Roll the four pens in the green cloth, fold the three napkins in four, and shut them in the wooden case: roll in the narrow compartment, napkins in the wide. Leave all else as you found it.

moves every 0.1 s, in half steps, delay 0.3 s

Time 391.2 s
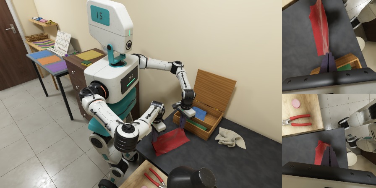C535 R519702410500600500451500587002e485617346 L567702437500600499451501587002e564627512

R490534519 L490534519
R490530519 L490530519
R492526517 L490528519
R492522517 L492524517
R492518515 L493518513
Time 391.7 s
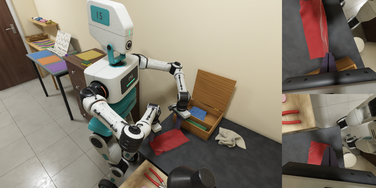C535 R515711417500600500451500587002e489623350 L563711444500600499451500587002e563632519

R495512508 L495510508
R498504502
hold
hold
R500500500500500500510 L500498500500500500510
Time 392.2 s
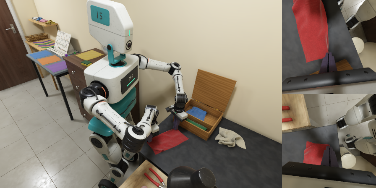C535 R513717421500600500451500587002e491627353 L560717448500600499451501587002e562634522

R500500500500500500507 L500498500500500500507
hold
hold
R500500500500500500497
L500500500500500500497
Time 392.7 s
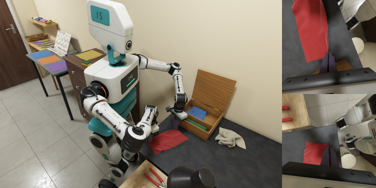C535 R512717421500600500451500587009e491627353 L560717448500600499451500587002e562634522

R500500500500500500506
L500500500500500500506
hold
hold
hold
hold
